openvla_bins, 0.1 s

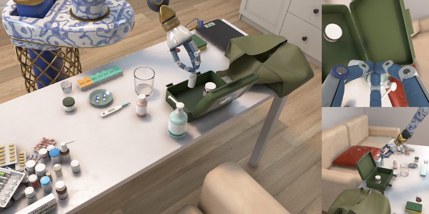R 116 -139 1182, 50 84 20, -26 37 -89, 4, tips 0 -11 146, 6 3 143, -11 7 146. Camera 926, 6 -71 -70

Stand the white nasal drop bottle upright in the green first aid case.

129 139 141 129 126 126 0 128 128 128 128 128 128 128 128 128
